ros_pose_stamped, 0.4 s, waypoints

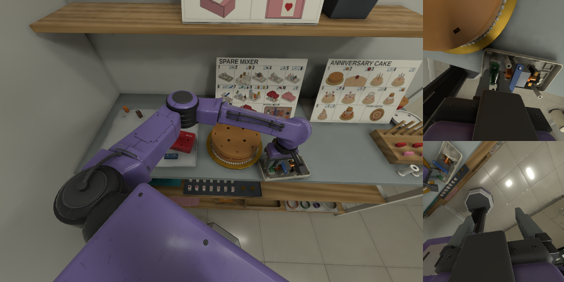R 342 -319 375, 0 0 -100, 0 -100 0, 94. L 474 -29 66, -2 0 -100, 60 -80 -1, 20. Base. Head 31 55. Camera 112 37 623, 49 29 -82, 52 -86 0
right_pose: {position: {x: 0.3416, y: -0.3194, z: 0.3749}, orientation: {x: -1.000, y: 0.000, z: 0.000, w: 0.000}}
right_gripper: {position: 0.0940}
left_pose: {position: {x: 0.4737, y: -0.0287, z: 0.0664}, orientation: {x: -0.948, y: -0.317, z: 0.009, w: 0.004}}
left_gripper: {position: 0.0197}
base: {forward: 0.0000, left: 0.0000, turn_left: 0.000}
head: {pan: 0.541, tilt: 0.962}

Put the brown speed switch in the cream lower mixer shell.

right_pose: {position: {x: 0.3413, y: -0.3193, z: 0.3750}, orientation: {x: -1.000, y: 0.000, z: 0.000, w: 0.000}}
left_pose: {position: {x: 0.4705, y: -0.0196, z: 0.1311}, orientation: {x: -0.955, y: -0.297, z: 0.008, w: 0.003}}
head: {pan: 0.539, tilt: 0.962}
